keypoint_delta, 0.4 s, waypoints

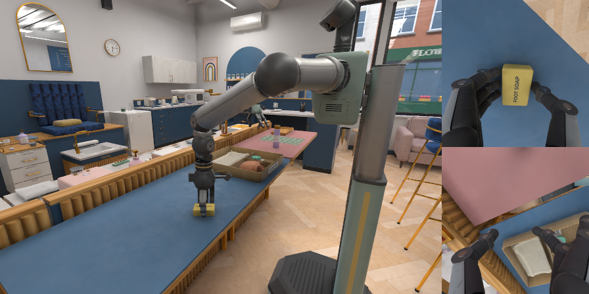R 229 251 1457, -1 100 0, 61 0 -79, 59, tips 0 -39 145, 23 102 129, 0 37 146, -23 103 129. L -59 414 684, 0 100 -2, -3 -2 -100, 52, tips 0 36 145, 23 -33 147, 0 -33 146, -23 -34 147. Base. Camera 437, 0 27 96, 100 0 0

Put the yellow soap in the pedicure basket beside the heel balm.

R500500500497500503502500496t500499500i500500500m500500500r500499500 L501500501498500504498500492t500497500i500504500m500502500r500508500 B500500500
